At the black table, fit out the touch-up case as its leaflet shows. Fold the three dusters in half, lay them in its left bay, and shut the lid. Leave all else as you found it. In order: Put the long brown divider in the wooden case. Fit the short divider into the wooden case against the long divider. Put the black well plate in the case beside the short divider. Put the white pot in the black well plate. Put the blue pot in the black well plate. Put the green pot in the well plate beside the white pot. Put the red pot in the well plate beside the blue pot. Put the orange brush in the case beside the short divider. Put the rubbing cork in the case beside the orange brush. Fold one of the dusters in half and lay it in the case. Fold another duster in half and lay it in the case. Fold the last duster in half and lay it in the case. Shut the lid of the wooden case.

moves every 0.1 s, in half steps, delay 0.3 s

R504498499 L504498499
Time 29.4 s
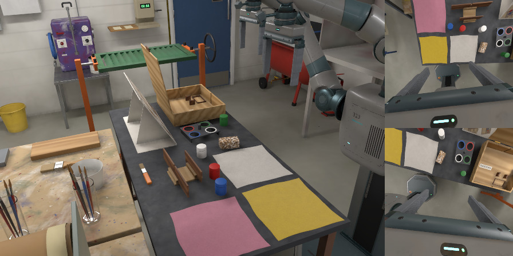C528 R561596611500600500453500588128e621570654 L568591502500600500453500588128e644559482

hold
L504500499
R503498499e496496505 Le501490498
Re495494509 Le504482495
Re496490511 Le507472492
R504500499e496488513 Le507470490
Re497486516 Le507466490
Re495484517 Le507460490
Re494484519 L503500499e507456490
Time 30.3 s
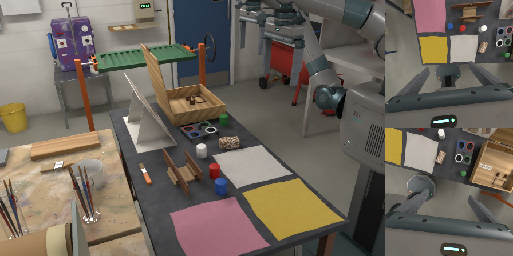C528 R561596611500600500453500588128e621568656 L569592502500600500453500588128e645555481

Re493482521 Le508452488
Re493480521 Le508450488
Re493478523 Le506446487
Re493476523 Le506446489
R503498499e491476522 Le503446490
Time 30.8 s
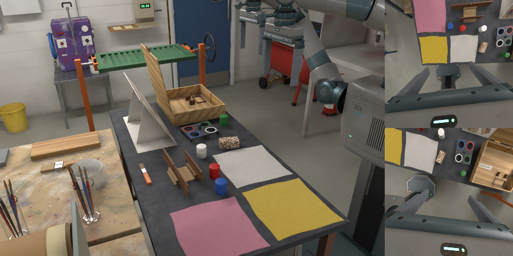C528 R560596611500600500453500588128e621564660 L568592502500600500453500588128e648545478

Re491478522 Le501446490
Re489478522 Le501446490
Re489478522 Le499448491
Re489478520 Le496450492
Re489478520 Le496452494
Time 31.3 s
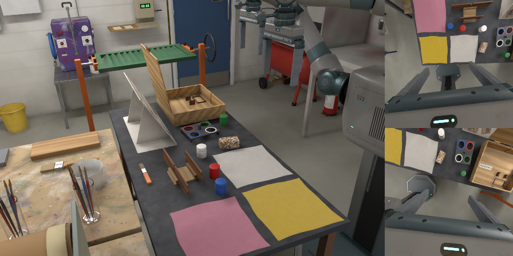C528 R560596611500600500453500588128e619559665 L568592502500600500453500588128e649533475

Re489480520 Le494452494
Re488480519 Le494452494
Re488480519 Le491452495
Re488478517 Le491452495
Re488480517 Le490452497
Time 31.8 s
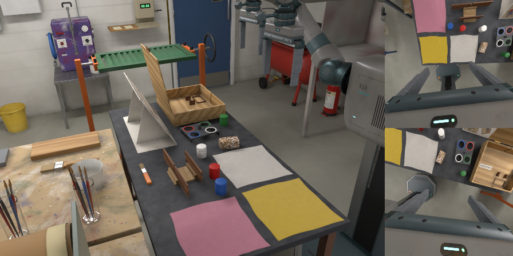C528 R560596611500600500453500588128e618554669 L568592502500600500453500588128e649522474

Re488480517 L504496499e490454499
Re489482515 Le490458499
Re490486512 Le490466499
Re491488510 Le490472499
Re491490508 Le489478501
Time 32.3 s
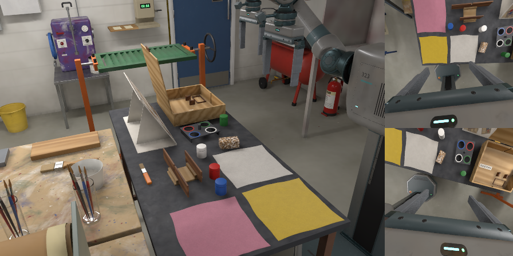C528 R560596611500600500453500588128e616549673 L568592502500600500453500588128e648511473

R503494497
Re494494504 Le493488502
hold
R504496499
hold
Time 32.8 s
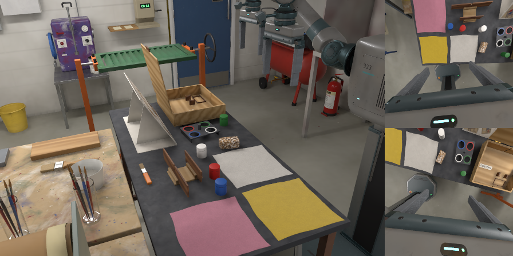C528 R560596611500600500453500588128e615547674 L569592502500600500453500588128e647506472

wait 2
L505496497
hold
L506496496 B501499500
L508498496 B501498500
L508498494 B501497500
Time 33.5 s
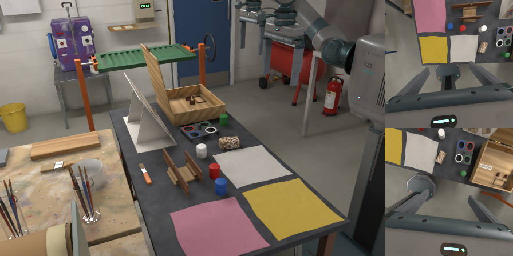C528 R561596611500600500453500588128e614547674 L569592502500600500453500588128e647505472

L508498494 B501496500
L511496493 B502496500
L513498492 B502495500
L514498490 B502495500
L516498488 B502494500
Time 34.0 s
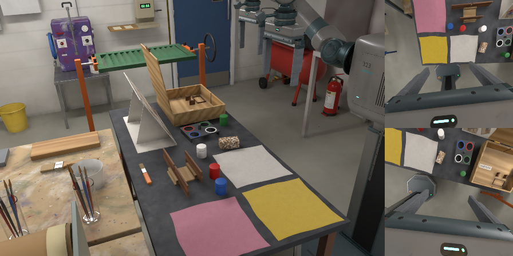C528 R559596612500600500453500588128e613547675 L568592502500600500453500588128e646505472

L516498488 B502494500
L517498487 B503493500
L519498485 B503492500
L520498483e511490493 B503491500
L520498483 B503491500
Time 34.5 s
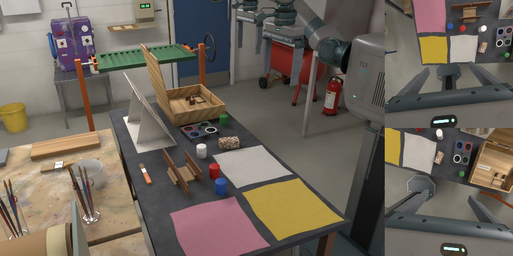C528 R557596615500600500453500588128e611547678 L569592502500600500453500588128e646504472

L522498484 B504491500
L523498482 B504490500
L525498481 B504489501
L526498479 B504489501
L528498479 B505489500
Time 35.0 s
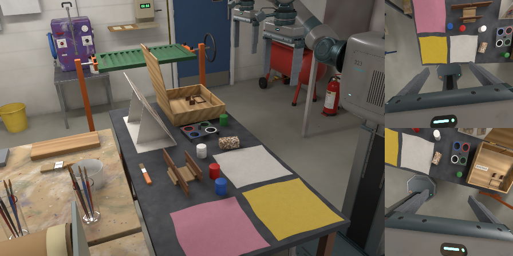C528 R553596618500600500453500588128e607546681 L568592503500600500453500588128e646501473

L528498478e518492489 B505488500
L528498478 B505487500
L528498478 B505487500
L530498478 B505487500
L531496474 B505486500
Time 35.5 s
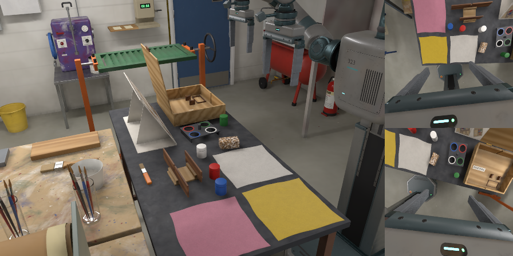C528 R548596621500600500453500588128e601546685 L568592502500600500453500588128e646499474

L532498472 B506486500
L532498472e524492485 B506486500
L532498472e525492487 B506485500
L534498473 B506484500
L536498474 B506484500
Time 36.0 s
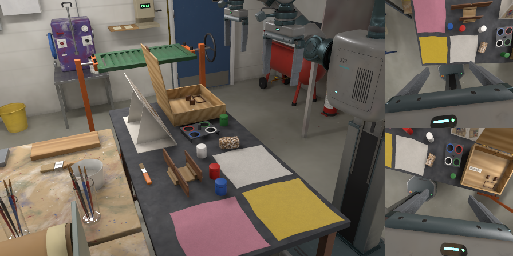C528 R543596627500600500453500588128e595546690 L568591502500600500453500588128e645498474

L536498474 B506484500
L537498470 B506484500
L537498470e527494481 B506484501
L535498469e528494484 B506484501
L537498470e528496484 B507484500
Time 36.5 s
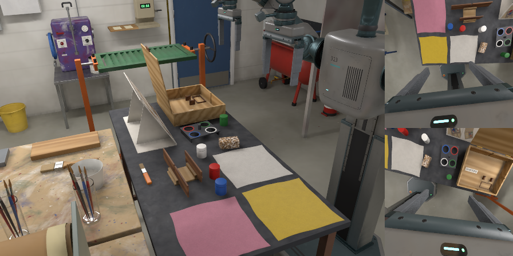C528 R536596633500600500453500588128e589547696 L568591502500600500453500588128e645496476

L537498470e529498480 B507483500
L537500470e530498478 B507483500
L537498470e530498478 B506483500
L539498470e530498478 B506483500
L539498469e530498478 B506483500
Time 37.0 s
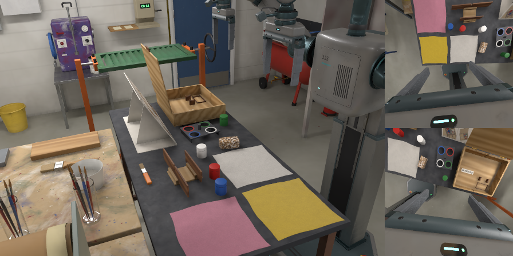C528 R529596638500600500453500588128e581547702 L568591502500600500453500588128e645495477

L539498469e530500478 B507483500
L535498469e531500481 B507483500
L535500469e531502481 B507483501
L535500469e532502479 B507483501
L539498470e534502479 B507483500
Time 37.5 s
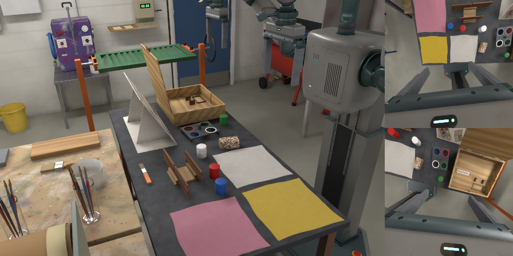C528 R521596645500600500453500588128e574547708 L569591502500600500453500588128e646495479

L539496470e534502479 B506483500
L539498470e533502481 B506483500
L537500470e532504479 B506484500
L535500469e531504481 B506484500
L535500469 B506484500
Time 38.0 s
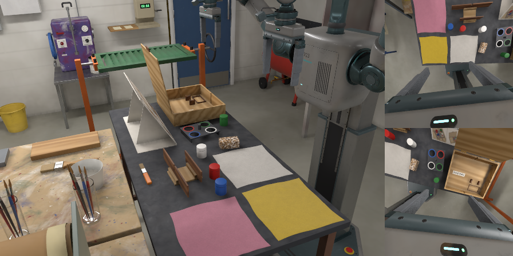C528 R514596650500600500453500588128e567547715 L569591502500600500453500588128e647495480

L535498469 B507484500
L534498473 B506485500
L534498473e531512470 B506485500
L536498474e529516461 B506485500
L536498474e529522457 B506485501
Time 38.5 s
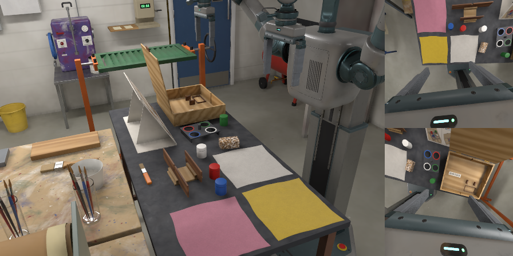C528 R507596656500600500453500588128e560547720 L569591501500600500453500588128e647497481

L531500474e527524456 B505486501
R503498499 L531500474e524524457 B505486500
L531498476e524524457 B505487500
L531498476e524524459 B505487500
L528500478e523526461 B505487500
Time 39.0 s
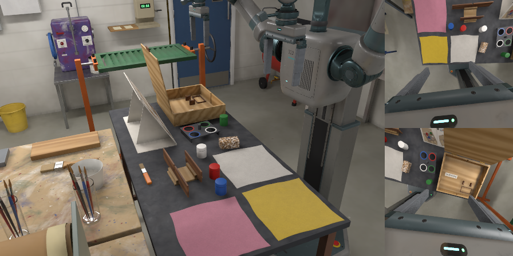C528 R500596662500600500453500588128e554547726 L569591501500600500453500588128e648501478

L528500478e522526463 B505488500
L526500479e521524467 B505489500
L526500479e521524467 B504489500
L526500479e518524470 B504489500
L524498483e517524472 B504490500
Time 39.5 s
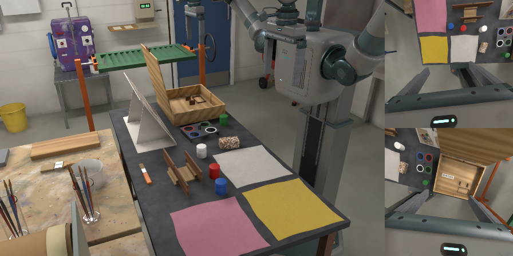C528 R495596667500600500453500588128e548547730 L569591501500600500453500588128e649506474

L522498484e517522474 B504490500
L522498484e516522476 B504491500
L520500483e514520475 B503492500
L519500485e513520479 B503492500
L519500485e512518481 B503493501
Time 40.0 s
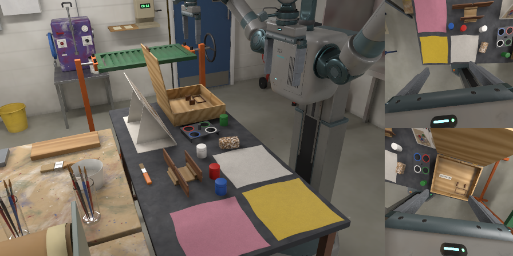C528 R491596670500600500453500588128e544547734 L569591501500600500453500588128e649512472

L518498489e512516483 B503493501
L514498488e509514484 B502494500
L514500490e509514486 B502495500
L513500492e506512487 B502496500
L513500492e506512489 B501496500
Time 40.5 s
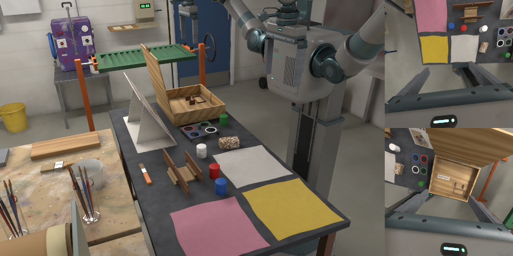C528 R487596672500600500453500588128e541547736 L570591501500600500453500588128e649515470

L511498491 B501496500
hold
L508498496 B501498500
hold
hold
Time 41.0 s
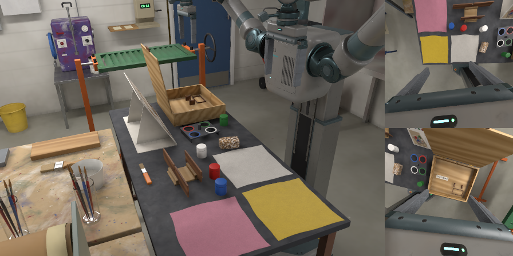C528 R486596674500600500453500588128e539547738 L570591501500600500453500588128e649518470

hold
hold
B498505500
B493517499
B487530498
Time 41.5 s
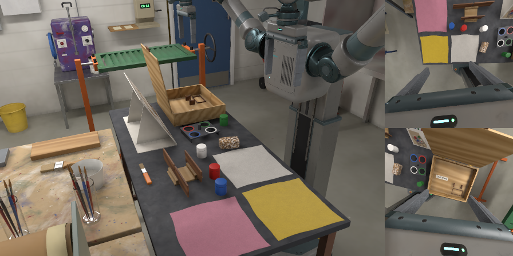C528 R486596674500600500453500588128e539547738 L570591501500600500453500588128e649518470

B484537498
B486535499
B491524499
hold
hold
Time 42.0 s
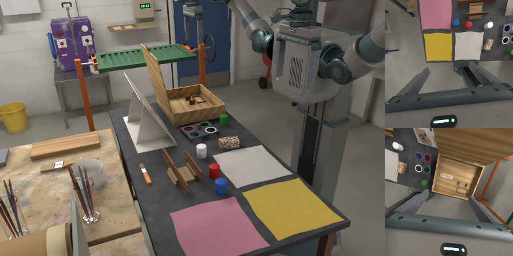C528 R499595664500600500453500588128e552546728 L583592490500600500453500588128e661519460

hold
hold
hold
hold
hold
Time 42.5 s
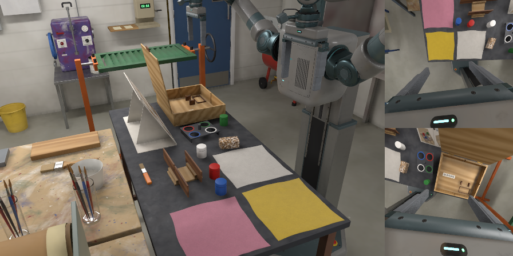C528 R498597665501600500453501588128e553547727 L581591491501600499453501588128e661518458

hold
hold
hold
hold
hold
